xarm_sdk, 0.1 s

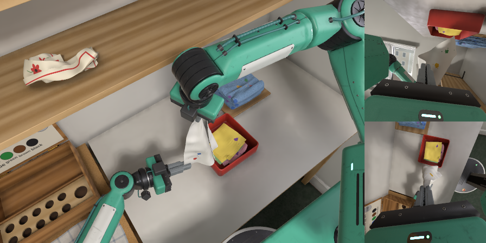R 459 72 418, 23 -13 -96, -88 -45 -15, 2. L 454 119 196, -17 -97 -18, 99 -17 0, 2. Base. Camera 134 279 938, 52 -26 -81, -53 -84 -7
right.set_servo_cartesian([458.7, 72.1, 418.1, -171.3, -12.7, -64.6])
right.set_gripper_position(17)
left.set_servo_cartesian([453.6, 119.2, 196.0, 179.8, 79.8, 80.2])
left.set_gripper_position(14)
base.move(0.0, 0.0, 0.0)

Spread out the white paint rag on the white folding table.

right.set_servo_cartesian([458.7, 71.9, 418.3, -171.3, -12.7, -64.5])
right.set_gripper_position(10)
left.set_servo_cartesian([453.6, 119.2, 196.0, 179.9, 79.8, 80.2])
left.set_gripper_position(0)
